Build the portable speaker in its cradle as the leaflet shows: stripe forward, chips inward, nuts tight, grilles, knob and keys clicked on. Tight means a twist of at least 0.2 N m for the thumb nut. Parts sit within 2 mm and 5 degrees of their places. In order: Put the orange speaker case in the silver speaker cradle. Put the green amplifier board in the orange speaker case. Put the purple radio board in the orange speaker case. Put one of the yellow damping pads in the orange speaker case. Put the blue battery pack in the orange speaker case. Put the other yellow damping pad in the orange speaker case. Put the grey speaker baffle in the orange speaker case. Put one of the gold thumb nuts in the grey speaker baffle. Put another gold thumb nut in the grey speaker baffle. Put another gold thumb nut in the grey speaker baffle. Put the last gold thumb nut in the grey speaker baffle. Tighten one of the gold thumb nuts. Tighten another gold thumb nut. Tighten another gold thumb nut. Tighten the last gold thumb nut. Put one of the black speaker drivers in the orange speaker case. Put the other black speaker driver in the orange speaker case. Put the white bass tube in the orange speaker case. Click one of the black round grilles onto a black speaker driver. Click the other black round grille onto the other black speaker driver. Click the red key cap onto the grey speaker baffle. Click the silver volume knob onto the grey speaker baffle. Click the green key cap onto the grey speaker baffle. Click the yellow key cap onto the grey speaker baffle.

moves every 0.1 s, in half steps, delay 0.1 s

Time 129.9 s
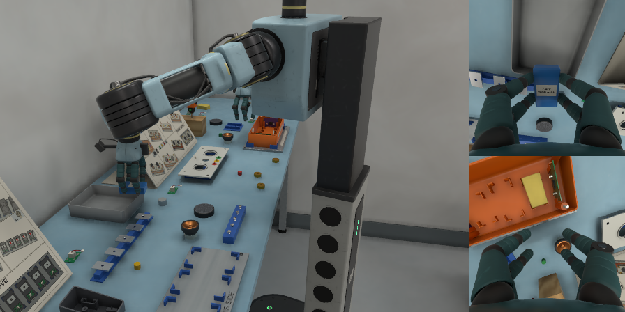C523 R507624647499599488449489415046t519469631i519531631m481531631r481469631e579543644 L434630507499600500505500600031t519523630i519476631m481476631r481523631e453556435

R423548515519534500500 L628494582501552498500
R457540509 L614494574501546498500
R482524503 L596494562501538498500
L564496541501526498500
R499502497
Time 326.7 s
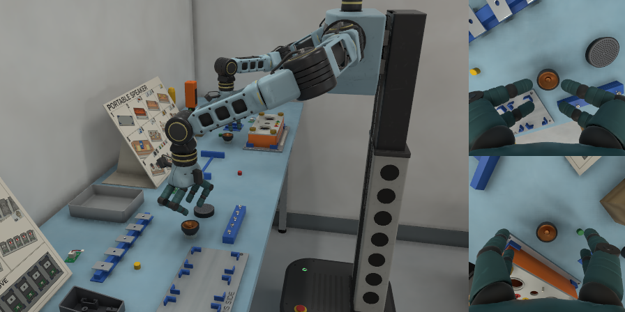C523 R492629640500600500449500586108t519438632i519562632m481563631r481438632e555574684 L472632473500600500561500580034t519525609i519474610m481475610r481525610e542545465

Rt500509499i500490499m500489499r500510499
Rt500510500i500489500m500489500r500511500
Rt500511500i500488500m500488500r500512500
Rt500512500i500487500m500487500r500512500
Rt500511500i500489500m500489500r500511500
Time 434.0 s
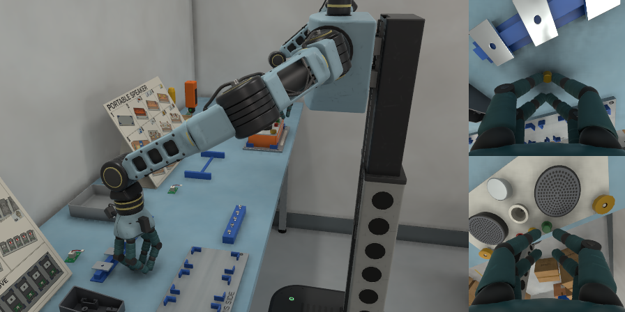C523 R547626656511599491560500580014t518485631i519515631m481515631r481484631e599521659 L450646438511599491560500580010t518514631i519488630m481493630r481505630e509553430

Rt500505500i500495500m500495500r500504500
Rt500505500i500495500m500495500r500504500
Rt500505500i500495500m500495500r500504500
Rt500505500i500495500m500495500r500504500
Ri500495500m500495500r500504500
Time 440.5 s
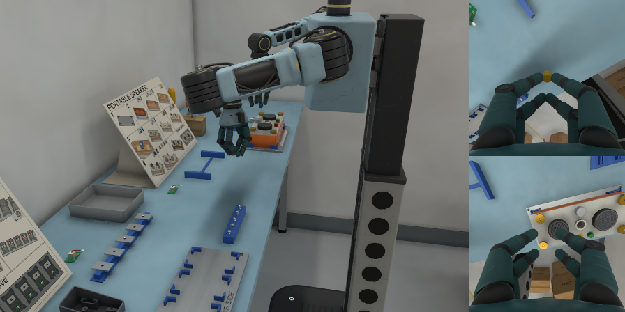C523 R522606633500600500541500591026t518479631i519521631m481521631r481479631e590535664 L503619543508599488579501561010t518513631i519487631m481493630r481505630e486556474

hold
hold
hold
hold
hold
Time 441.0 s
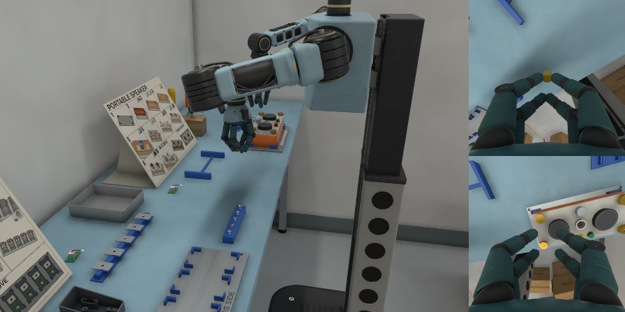C523 R522606633500600500541500591026t518479631i519521631m481521631r481479631e590535664 L505618547508599489580500560010t518513631i519487631m481493630r481505630e486556479

hold
L500500496
hold
hold
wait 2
B500498500
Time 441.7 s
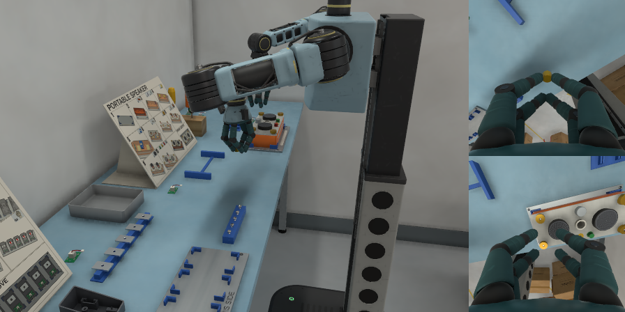C523 R522606633500600500541500591026t518479631i519521631m481521631r481479631e591535664 L505619547508599489580500560010t518513631i519487631m481493630r481505630e486556478

B499493500
B497486501
B496478501
B495471501
B494464501
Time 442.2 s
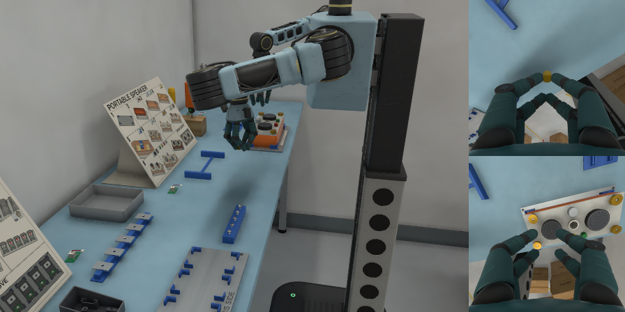C523 R525606639500600501541499591026t518479631i519521631m481521631r481479631e593535669 L508619553508599489580500560010t518513631i519487631m481493630r481505630e488556483

B492458501
B491452501
B491448501
B491444501
L502500501 B490441502
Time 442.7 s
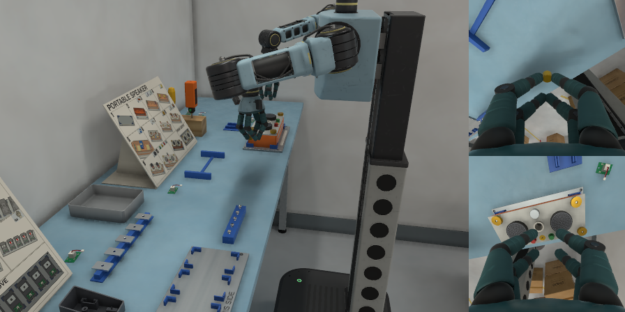C523 R534606663500600500541500591026t518479631i519521631m481521631r481479631e601535691 L517618576508599489579500561010t518513631i519487631m481493630r481505630e498556505

B489439502
B489438502
B489438502
B489439502
B490441501
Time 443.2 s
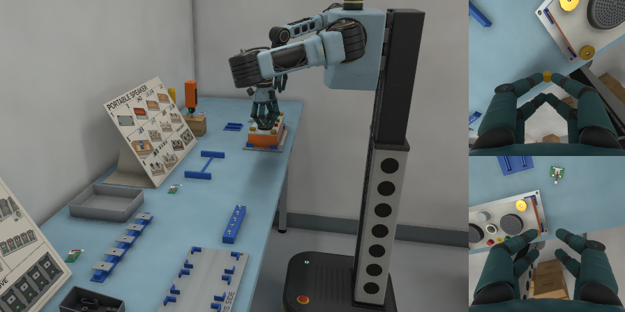C523 R546606694500600500540500592026t518479631i519521631m481521631r481479631e613535723 L530619608508599489579500561010t518513631i519487631m481493630r481505630e511556536

B491443501
B491447501
B491452502
B492458502
B494463501
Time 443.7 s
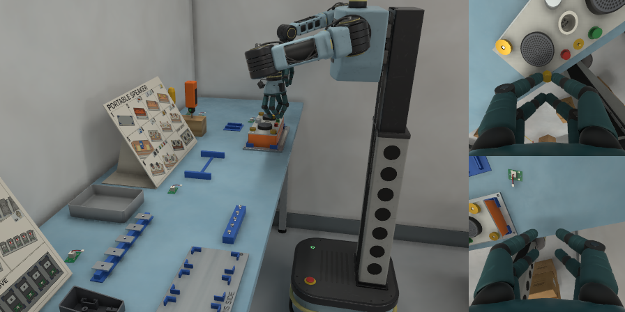C523 R557606721500600500539500592026t518479631i519521631m481521631r481479631e623535751 L541619635509599489579500562010t518513631i519487631m481493630r481505630e522556563

B495470500
B496477500
B497485501
B499492501
hold
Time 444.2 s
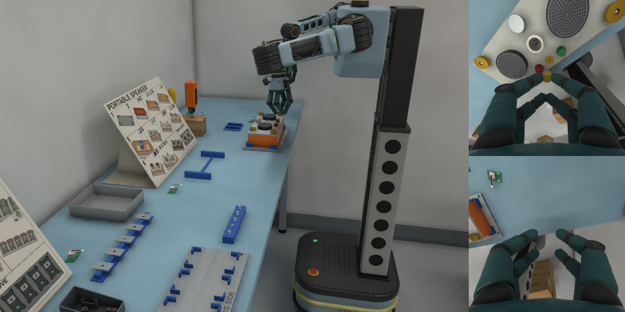C523 R561606733500600500539500592026t518479631i519521631m481521631r481479631e628535765 L545619647509599489579500562010t518513631i519487631m481493630r481505630e528556577

hold
hold
hold
L504502500
L508522495
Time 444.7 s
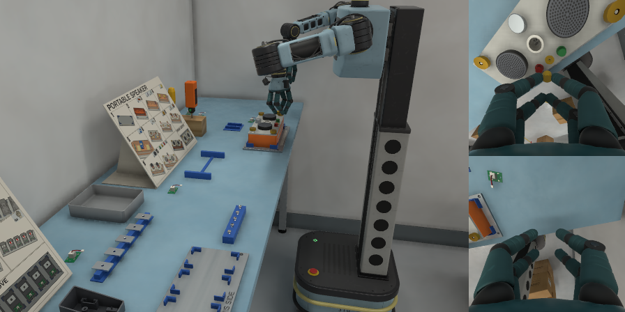C523 R561606733500600500539500592026t518479631i519521631m481521631r481479631e628535765 L545619647509599489579500562010t518513631i519487631m481493630r481505630e528556578

L512542488
R500498496 L512540488
hold
hold
hold
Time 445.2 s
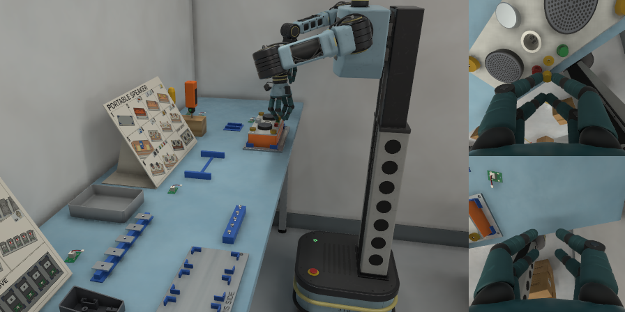C523 R561606733500600500539500592026t518479631i519521631m481521631r481479631e628535765 L547624646509599489579500562010t518513631i519487631m481493630r481505630e529559577

L501500498
hold
L497504505
L490512517
L488514521
L491510515500502500500
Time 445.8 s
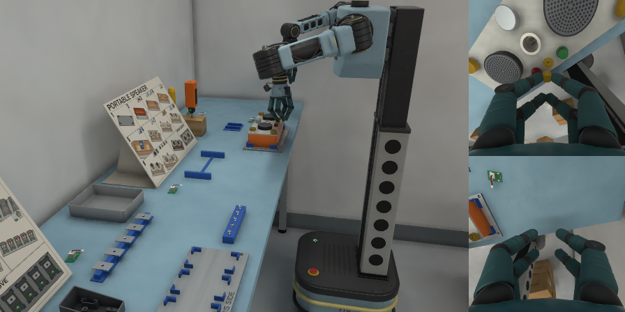C523 R561606733500600500539500592026t518479631i519521631m481521631r481479631e628535765 L546625647509599489578500562010t518513631i519487631m481493630r481505630e529559578

L496510507
L499516502
L501518498502500501500
hold
hold
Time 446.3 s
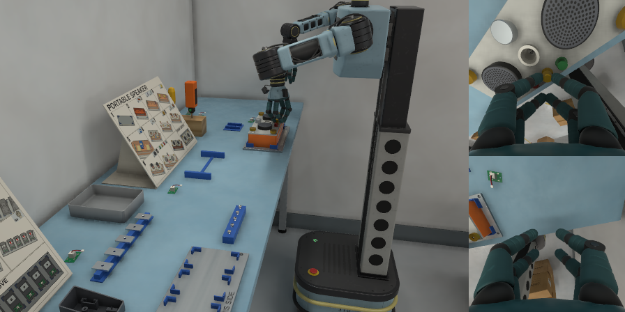C523 R561606733500600500539500592026t518479631i519521631m481521631r481479631e628535765 L545628649509599489579500561010t518513631i519487631m481493630r481505630e529561580

hold
hold
Lt500495498i500507497m500506497r500494497
Lt500498499i500503499m500502499r500498499
Lt500501500i500499500m500499500r500501500
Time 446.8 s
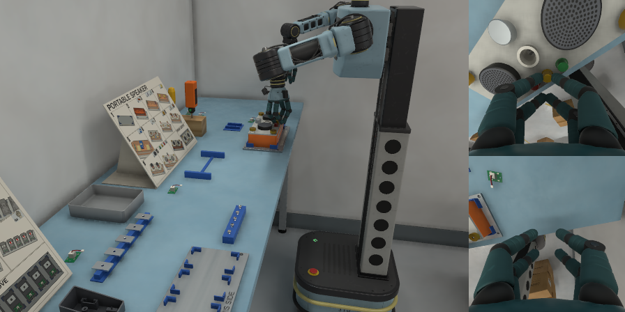C523 R561606733500600500539500592026t518479631i519521631m481521631r481479631e628535765 L545629649508599489579500562010t518514631i519487631m481493630r481505630e529561580

Lt500503500i500497500m500497500r500503500
Lt500505500i500495500m500495500r500505500
Lt500509500i500491500m500489500r500513500
Lt500505500i500494500m500489500r500513500
Lt500502500i500497500
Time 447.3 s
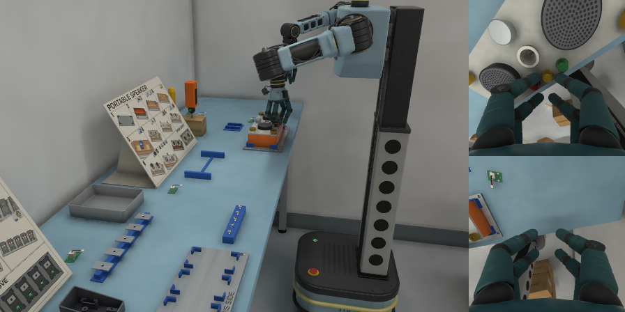C523 R561606733500600500539500592026t518479631i519521631m481521631r481479631e628535765 L545629649508599489579500562024t518521631i519481631m481485631r481513631e529561580

L503498499r500506500
L503488499
L504476498500502500500
L502476497
hold
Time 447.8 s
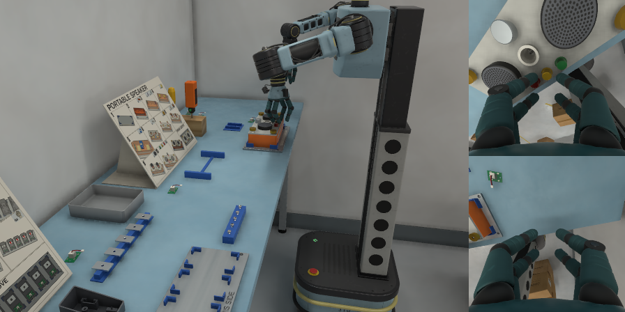C523 R561606733500600500539500592026t518479631i519521631m481521631r481479631e628535765 L545627649508599489579500561026t518521631i519479631m481479631r481521631e529560580

hold
hold
hold
Lt500495500i500505500m500504500r500496500
hold
Lt500495500
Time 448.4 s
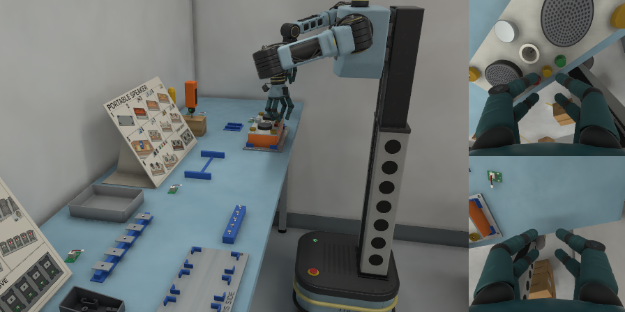C523 R561606733500600500539500592026t518479631i519521631m481521631r481479631e628535765 L545626649508599489579500561022t518519631i519481631m481481631r481520631e529560580

Lt500495500i500505500m500504500r500496500
Lt500495500i500505500m500504500
Lt500495500r500496500
Lt500495500i500505500m500504500r500496500
Lt500495500i500505500m500504500
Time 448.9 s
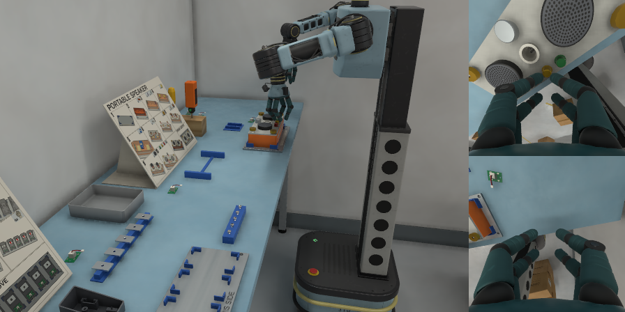C523 R561606733500600500539500592026t518479631i519521631m481521631r481479631e628535765 L545626649508599489579500561008t518511631i519487631m481486631r481515631e529560580

Lt500495500r500496500
Lt500495500i500505500m500504500
Li500505500m500504500r500496500
Lr500496501
L501500498m500504501
L501506498m500504500r500496500
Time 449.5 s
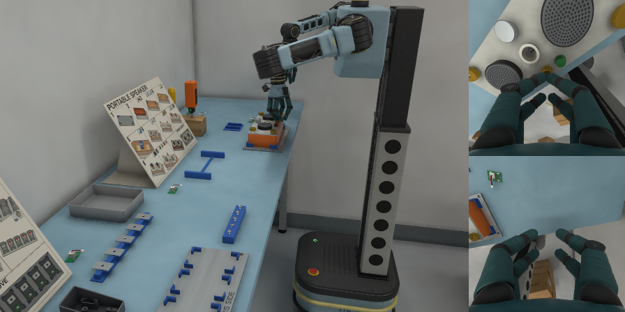C523 R561606733500600500539500592026t518479631i519521631m481521631r481479631e628535765 L545626649508599489579500561000t518506632i519492632m481492631r481509631e529560580

L501512498t500496499i500505498m500502499r500497499
L501516498t500491496i500514494m500510495r500489495
L502518497t500488495i500517492m500513493r500486493
L502518497t500492496i500511495m500507497r500493496
Lt500492497m500506497
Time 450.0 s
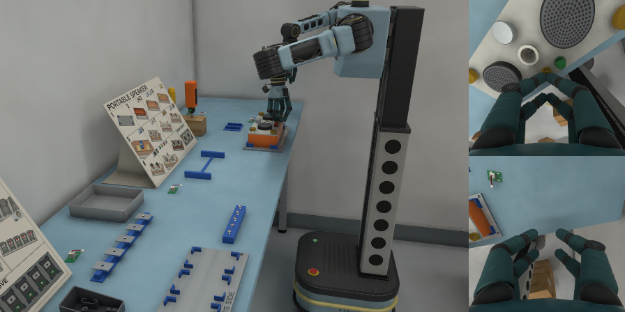C523 R561606733500600500539500592026t518479631i519521631m481521631r481479631e628535765 L545627649508599489579500561000t518506632i519493632m481494630r481506631e529560580

hold
Lr500493497
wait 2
L500506496t500494498i500510496m500504498r500495498
L500500496t500502499i500502498m500498499r500501499
L500506496t500510499i500493499m500490500r500509500
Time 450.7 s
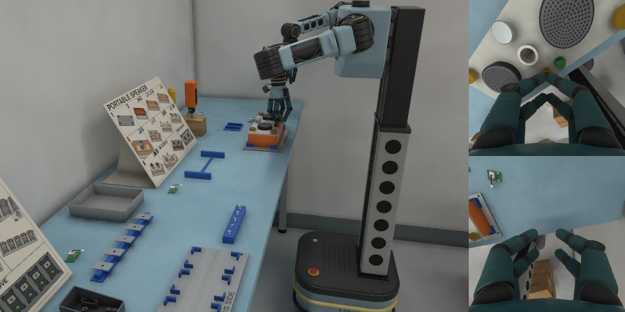C523 R561606733500600500539500592026t518479631i519521631m481521631r481479631e628535766 L545627649508599490579500561000t518506632i519492632m481494630r481507630e529560580

L500516496t500512500i500489500m500488501r500511501
L504516498t501512500i500488500m500490501
Lt501509501i500490501
L504504498t500503500i500496500
Lt500499500i500499500
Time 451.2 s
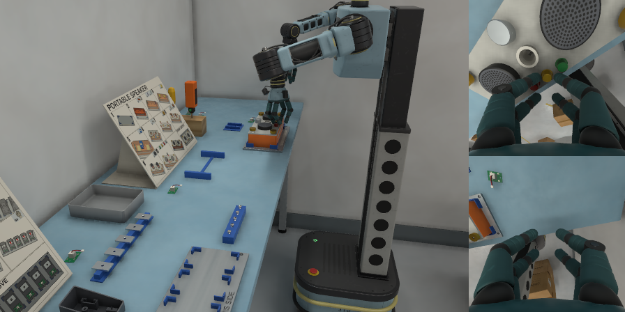C523 R561606733500600500539500592026t518479631i519521631m481521631r481479631e628535765 L545629649508599489579500561021t519519631i519482631m481483631r481517631e529561580

Li500501500
hold
Lt500495500i500505500m500505500r500496500
Li500505500
Lt500499499i500502499m500502499r500497499
Lt500499499i500502499m500502499r500497499
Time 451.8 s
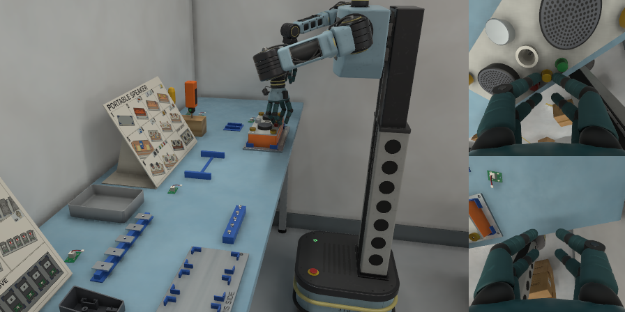C523 R561606733500600500539500592026t518479631i519521631m481521631r481479631e628535765 L545630649508599489579500561014t519515631i519485631m481485631r481515631e529561580

L501498498t500498500i500502500
L501492498t500498500i500502500
L501490498m500501500
hold
hold
hold
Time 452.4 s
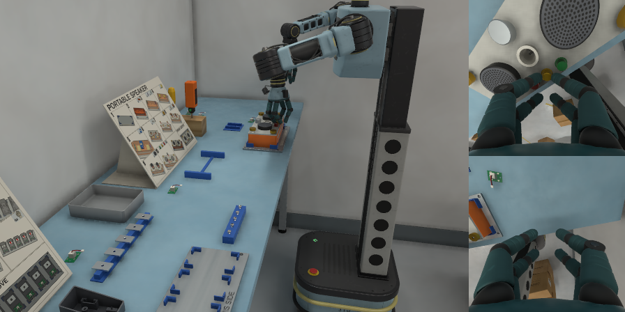C523 R561606733500600500539500592026t518479631i519521631m481521631r481479631e628535765 L545629649508599489579500561012t519514631i519486631m481487630r481513630e529561580

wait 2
Lt500503500i500497500m500497501r500504500
Lt500506500i500494500m500493501r500507500
Lt500507501i500493501m500492501r500508501
Li500495500
Li500497500m500497500
L504486493502500501500t500501500
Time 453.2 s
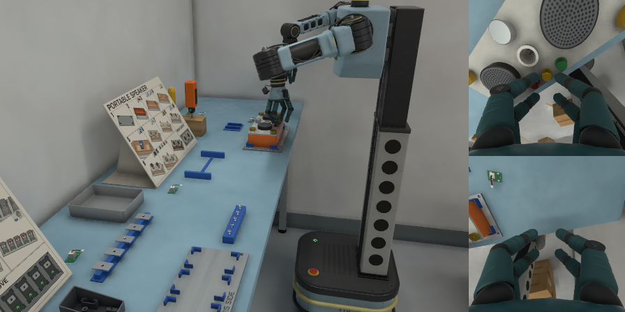C523 R561606733500600500539500592026t518479631i519521631m481521631r481479631e628535765 L545628649508599489579500561023t519520631i519480631m481480631r481519631e529561580

L507464485503500502500r500501500
L511434467509500505500
L517408445513500510500
L522400432516500512500
L523406430514500511500
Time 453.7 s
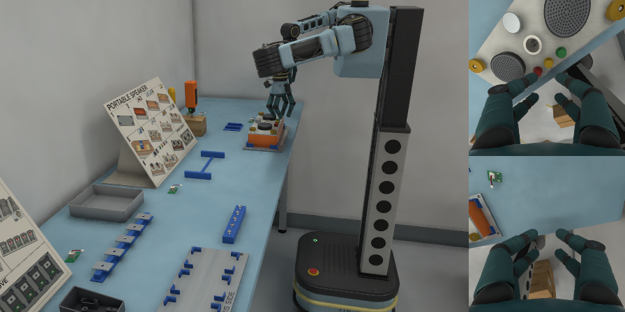C523 R561606733500600500539500592026t518479631i519521631m481521631r481479631e628535765 L546620645506600493579500561026t519521631i519479631m481479631r481521631e528557574

L519428446511500509500
L511458467
L505480484
hold
hold
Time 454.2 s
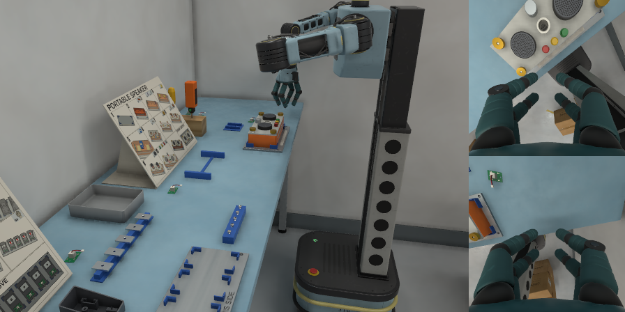C523 R561606733500600500539500592026t518479631i519521631m481521631r481479631e628535765 L549607636500600501579500561026t519521631i519479631m481479631r481521631e530551561

hold
hold
hold
hold
hold
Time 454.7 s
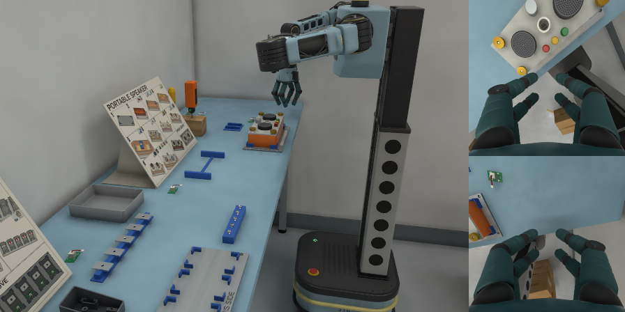C523 R561606733500600500539500592026t518479631i519521631m481521631r481479631e628535765 L549607636500600500579500561026t519521631i519479631m481479631r481521631e530550561

hold
hold
hold
hold
hold
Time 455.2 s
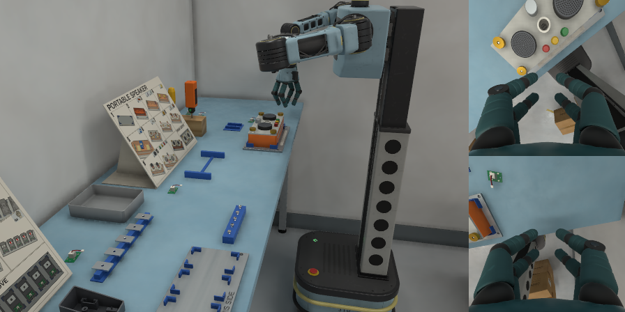C523 R561606733500600500539500592026t518479631i519521631m481521631r481479631e628535765 L549607636500600500579500561026t519521631i519479631m481479631r481521631e530550561

done
